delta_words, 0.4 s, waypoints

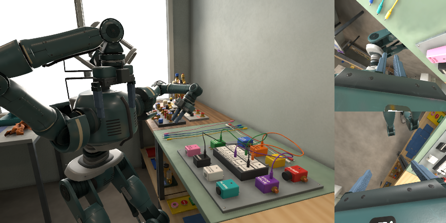R -149 152 592, 0 100 0, 55 0 83, 110. L 32 369 1135, -60 77 -23, 62 26 -74, 19. Base. Camera 519, -1 27 96, 100 3 0

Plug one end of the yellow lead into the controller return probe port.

R right 0 L left 32 down 81 away 63 tipnear 14 cw 24 tipright 5 B500500500
